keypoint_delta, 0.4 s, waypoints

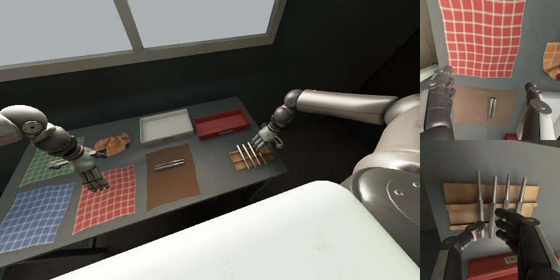R 272 651 426, -19 98 -6, -89 -20 -40, 19, tips 0 -19 145, 23 18 147, 0 18 147, -23 17 147. L -461 561 243, 0 100 1, -31 -1 95, 126, tips 0 76 145, 23 -74 147, 0 -74 147, -23 -74 147. Base. Head -18 54. Camera 1548, 0 81 59, 100 0 0

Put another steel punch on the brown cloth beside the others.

R514521500502501498500501503t500500500i500500500m500500500r500500500 L500500500500500500500500500 B500500500
